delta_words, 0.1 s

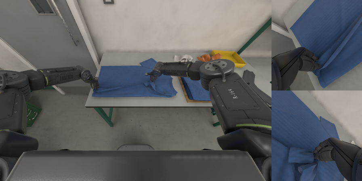R 138 580 511, 0 99 -17, 0 17 99, 0, tips 14 42 104, 19 54 105, 4 50 106, -11 46 102, -23 47 92. L -314 587 424, 0 91 -42, 0 -42 -91, 0, tips 13 -42 103, 17 -54 105, 3 -50 106, -10 -47 103, -23 -48 92. Base. Head 0 54. Camera 759, 0 82 58, 100 0 0

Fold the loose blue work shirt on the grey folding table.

R right 0 tipaway 0t503530481i498483493m500487494r500500500l500500500 L right 0 tipaway 0t504471482i499516494m500511496r500500500l500500500 B500500500
